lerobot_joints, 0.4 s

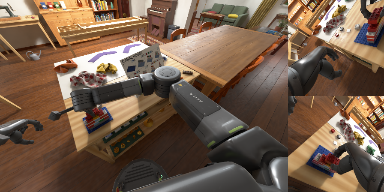R joints 88 -6 -95 88 -131 74 -104, 434 193 126, 0 0 -100, 91 42 0, 25, tips 15 26 124, 23 66 125, 6 66 125, -10 43 56, -22 41 51. L joints 65 102 -77 124 71 -40 26, 361 431 131, 0 0 -100, -100 9 0, 42, tips 15 -18 124, 24 -75 125, 7 -75 126, -10 -41 66, -21 -39 60. Torso joints 280. Base. Head -13 46. Camera 94 -15 587, 64 -16 -75, -23 -97 1
{"right_j1.pos": 87.8, "right_j2.pos": -6.0, "right_j3.pos": -94.8, "right_j4.pos": 87.6, "right_j5.pos": -130.6, "right_j6.pos": 74.2, "right_j7.pos": -104.1, "right_grip.pos": 26, "right_thumb_x.pos": 15.1, "right_thumb_y.pos": 25.9, "right_thumb_z.pos": 124.1, "right_index_x.pos": 23.0, "right_index_y.pos": 66.2, "right_index_z.pos": 125.4, "right_middle_x.pos": 6.3, "right_middle_y.pos": 66.3, "right_middle_z.pos": 125.0, "right_ring_x.pos": -10.0, "right_ring_y.pos": 43.2, "right_ring_z.pos": 55.8, "right_little_x.pos": -21.7, "right_little_y.pos": 41.5, "right_little_z.pos": 51.0, "left_j1.pos": 65.3, "left_j2.pos": 102.5, "left_j3.pos": -77.2, "left_j4.pos": 124.1, "left_j5.pos": 70.9, "left_j6.pos": -40.4, "left_j7.pos": 26.2, "left_grip.pos": 44, "left_thumb_x.pos": 14.7, "left_thumb_y.pos": -17.9, "left_thumb_z.pos": 124.3, "left_index_x.pos": 24.1, "left_index_y.pos": -74.8, "left_index_z.pos": 125.1, "left_middle_x.pos": 6.6, "left_middle_y.pos": -75.1, "left_middle_z.pos": 125.6, "left_ring_x.pos": -9.6, "left_ring_y.pos": -40.6, "left_ring_z.pos": 66.0, "left_little_x.pos": -21.0, "left_little_y.pos": -39.4, "left_little_z.pos": 59.7, "t1.pos": 279.7, "forward.pos": 0.0, "left.pos": 0.0, "turn_left.pos": 0.0, "pan.pos": -13.4, "tilt.pos": 46.0}

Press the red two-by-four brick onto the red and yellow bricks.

{"right_j1.pos": 87.6, "right_j2.pos": -5.7, "right_j3.pos": -95.0, "right_j4.pos": 88.3, "right_j5.pos": -131.0, "right_j6.pos": 74.3, "right_j7.pos": -103.6, "right_grip.pos": 11, "right_thumb_x.pos": 19.4, "right_thumb_y.pos": 60.8, "right_thumb_z.pos": 110.0, "right_index_x.pos": 20.9, "right_index_y.pos": 47.4, "right_index_z.pos": 119.2, "right_middle_x.pos": 5.5, "right_middle_y.pos": 48.7, "right_middle_z.pos": 117.3, "right_ring_x.pos": -10.1, "right_ring_y.pos": 43.5, "right_ring_z.pos": 55.5, "right_little_x.pos": -21.3, "right_little_y.pos": 41.5, "right_little_z.pos": 51.1, "left_j1.pos": 65.3, "left_j2.pos": 102.5, "left_j3.pos": -77.2, "left_j4.pos": 124.1, "left_j5.pos": 70.9, "left_j6.pos": -40.4, "left_j7.pos": 26.2, "left_grip.pos": 44, "left_thumb_x.pos": 14.7, "left_thumb_y.pos": -17.7, "left_thumb_z.pos": 124.3, "left_index_x.pos": 24.1, "left_index_y.pos": -75.4, "left_index_z.pos": 125.1, "left_middle_x.pos": 6.6, "left_middle_y.pos": -75.0, "left_middle_z.pos": 125.6, "left_ring_x.pos": -9.6, "left_ring_y.pos": -40.5, "left_ring_z.pos": 65.7, "left_little_x.pos": -21.2, "left_little_y.pos": -39.5, "left_little_z.pos": 59.5, "t1.pos": 279.7, "forward.pos": -0.1, "left.pos": 0.0, "turn_left.pos": 0.0, "pan.pos": -13.5, "tilt.pos": 46.0}
